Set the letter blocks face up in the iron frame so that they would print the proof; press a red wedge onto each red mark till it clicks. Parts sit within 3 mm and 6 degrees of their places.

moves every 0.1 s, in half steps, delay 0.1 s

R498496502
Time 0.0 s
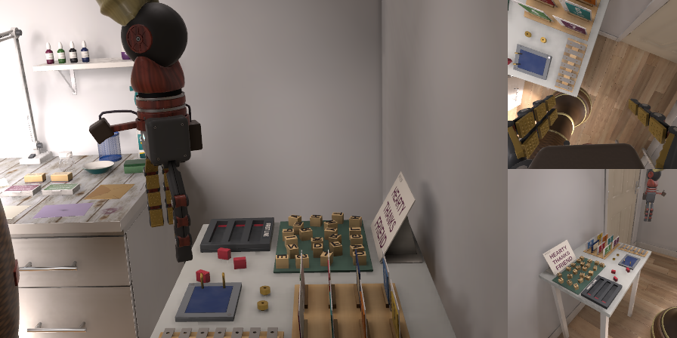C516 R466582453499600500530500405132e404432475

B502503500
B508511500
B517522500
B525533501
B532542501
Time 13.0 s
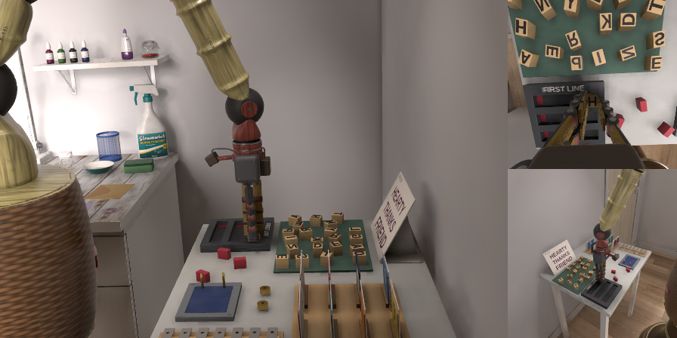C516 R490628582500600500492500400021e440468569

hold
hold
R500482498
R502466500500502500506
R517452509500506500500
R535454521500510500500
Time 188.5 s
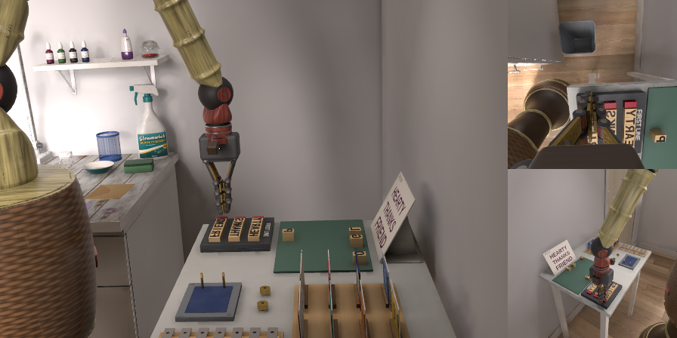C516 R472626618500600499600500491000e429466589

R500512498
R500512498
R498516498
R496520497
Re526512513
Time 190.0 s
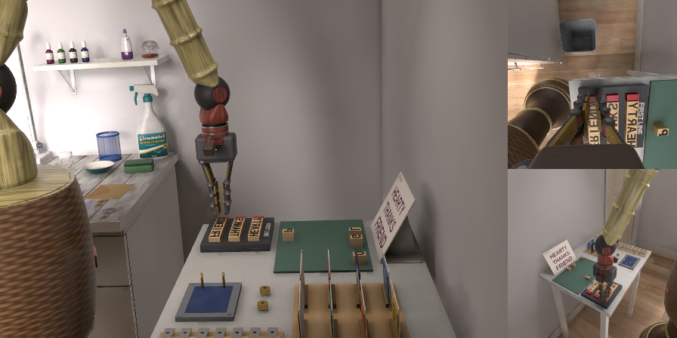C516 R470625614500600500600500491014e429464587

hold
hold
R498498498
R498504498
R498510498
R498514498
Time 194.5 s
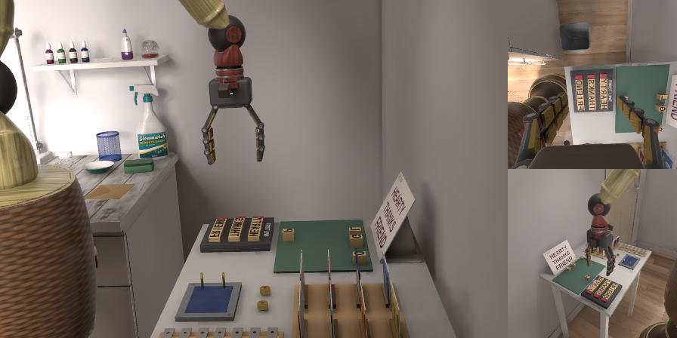C516 R482592605500600499600500492103e417447573

R498496498
hold
hold
hold
hold
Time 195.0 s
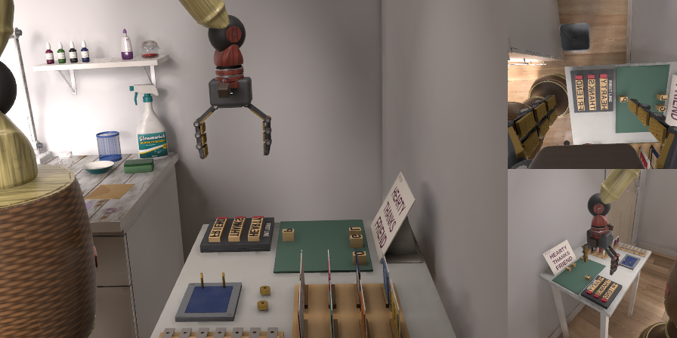C516 R482592605499600500600501491132e417447573

hold
hold
hold
hold
hold
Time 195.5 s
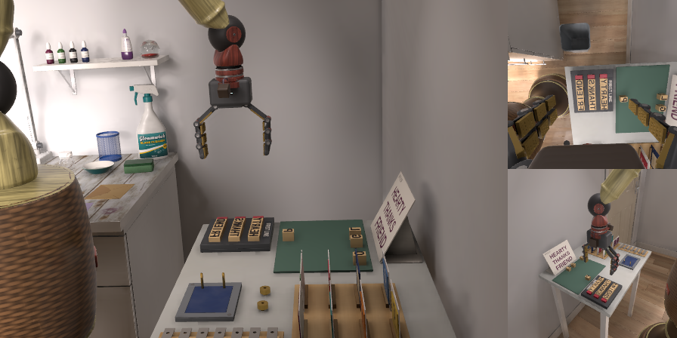C516 R481592605499600500600501491132e417447573

hold
hold
hold
hold
hold
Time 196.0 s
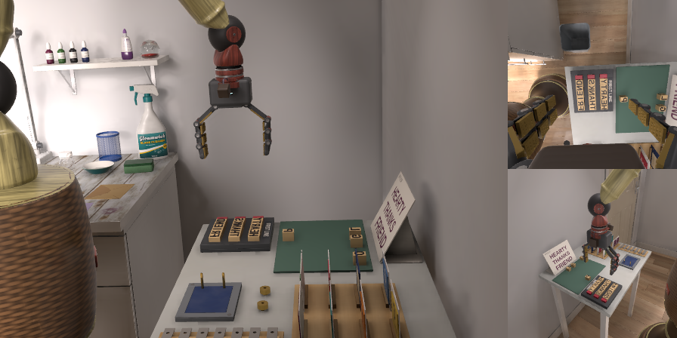C516 R481592605499600500600501491132e417447573

done
